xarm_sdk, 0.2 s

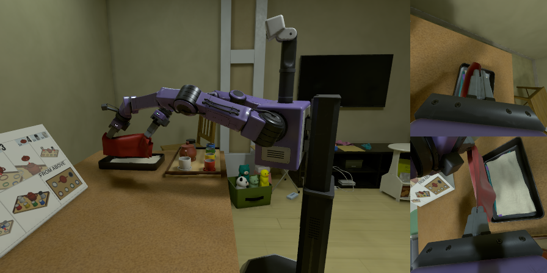R 632 228 177, 40 49 -77, 35 -86 -37, 2. L 806 301 174, 70 3 -71, 36 -87 33, 2. Base. Camera -122 1046 410, 46 -86 -22, -88 -47 -1
right.set_servo_cartesian([632.2, 227.6, 176.8, -154.7, -31.2, 8.6])
right.set_gripper_position(18)
left.set_servo_cartesian([806.2, 301.4, 174.1, 155.5, -38.5, 38.4])
left.set_gripper_position(19)
base.move(0.0, 0.0, 0.0)

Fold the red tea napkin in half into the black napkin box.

right.set_servo_cartesian([631.5, 228.3, 151.4, -154.2, -31.8, 8.2])
right.set_gripper_position(24)
left.set_servo_cartesian([806.4, 301.5, 147.8, 156.3, -38.8, 37.9])
left.set_gripper_position(22)
